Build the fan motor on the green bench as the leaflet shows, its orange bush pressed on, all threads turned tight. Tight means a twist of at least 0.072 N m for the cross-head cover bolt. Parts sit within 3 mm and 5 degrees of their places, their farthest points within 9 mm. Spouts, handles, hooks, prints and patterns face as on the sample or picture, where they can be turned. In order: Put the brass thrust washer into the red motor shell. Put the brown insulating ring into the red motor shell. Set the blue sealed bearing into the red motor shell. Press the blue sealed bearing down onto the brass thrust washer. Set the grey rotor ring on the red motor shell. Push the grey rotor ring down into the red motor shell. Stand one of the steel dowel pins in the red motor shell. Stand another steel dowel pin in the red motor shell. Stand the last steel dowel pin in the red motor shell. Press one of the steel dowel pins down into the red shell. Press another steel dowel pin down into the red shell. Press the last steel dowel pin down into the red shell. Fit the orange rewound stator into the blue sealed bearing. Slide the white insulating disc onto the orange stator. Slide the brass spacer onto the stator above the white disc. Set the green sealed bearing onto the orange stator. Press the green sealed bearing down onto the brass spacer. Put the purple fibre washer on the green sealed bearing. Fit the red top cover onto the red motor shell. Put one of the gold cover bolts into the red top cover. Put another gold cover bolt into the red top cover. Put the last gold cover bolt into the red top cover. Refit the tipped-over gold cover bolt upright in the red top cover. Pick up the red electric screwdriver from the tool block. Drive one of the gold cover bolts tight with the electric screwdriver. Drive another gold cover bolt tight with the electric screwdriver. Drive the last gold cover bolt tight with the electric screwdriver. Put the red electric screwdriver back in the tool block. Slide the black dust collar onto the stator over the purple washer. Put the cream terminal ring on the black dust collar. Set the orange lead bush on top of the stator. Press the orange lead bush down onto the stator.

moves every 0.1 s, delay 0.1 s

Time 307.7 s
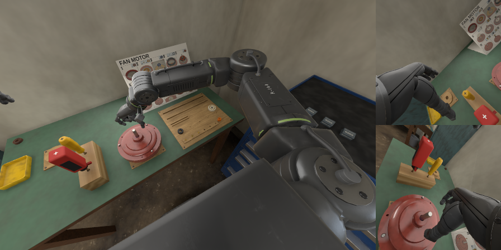C553 R446597322500600500400500509036t513504599i513569592m505537563r491533556l482533550e545547333 L387554297500600500545500411081t513510603i518411604m503410605r489410602l476412586e380517202

R563515509500501500500t500511494i501488500e560507492
R565523509t501510498i501495500e563508489
R565527508t502511499i501495500
R564529508t501509500i500497500
R562534508500501500500i500498500
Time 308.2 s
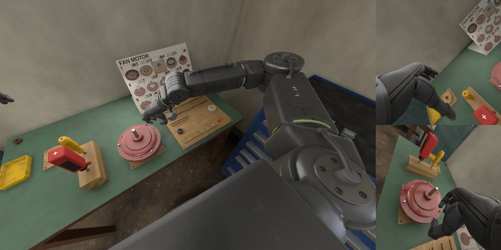C553 R471604326500600500400500510015t514520591i515557592m505537563r491533556l482533550e571551327 L387554297500600500545500411081t513510603i518411604m503410605r489410602l476412586e380517202

R557538507t499502498i501492497m500500499r500500499l500500499
R548544505t500497500i500499500m500501500r500501500l501500500
R537547504t501501500m500500501
R525546503t501509497i501492497m500500499r500500499l500500499
R515542502500501499500t500501500i500501500m500499500r500499500l500499500
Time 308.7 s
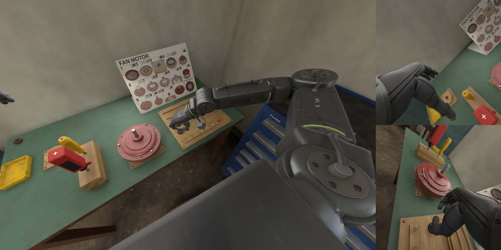C553 R492623329499600500401499511007t515525590i515553591m505537562r491534555l482533550e586557319 L387554297500600500545500411081t513510603i518411604m503410605r489410602l476412586e379517203

R508534500t500500501i500502501l500499500
R504526499t500497502m500500501r500500501l500500501
R502515499e496504502
R501507499e497500502
R500502499
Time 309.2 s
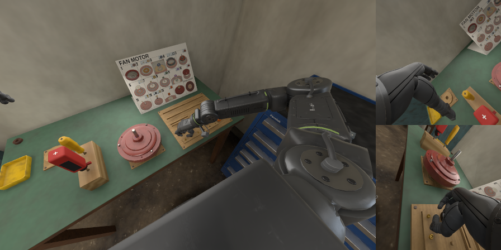C553 R494633329500600500401500511008t515525591i515554592m505536562r491534556l482533550e585561319 L387554297500600500545500411081t513510603i518411604m503410605r489410602l476412586e380517202

hold
hold
hold
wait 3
R502504497
R503508495
